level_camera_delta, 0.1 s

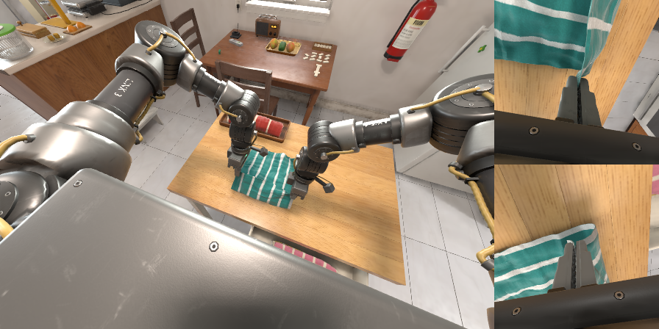R 181 607 244, -5 99 -13, -36 -14 -92, 2. L -39 590 337, -12 97 -20, -35 -23 -91, 2. Base. Camera 1522, 0 84 54, 100 0 0

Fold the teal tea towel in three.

R506508515501500500498 L508511521496500501498 B500500500
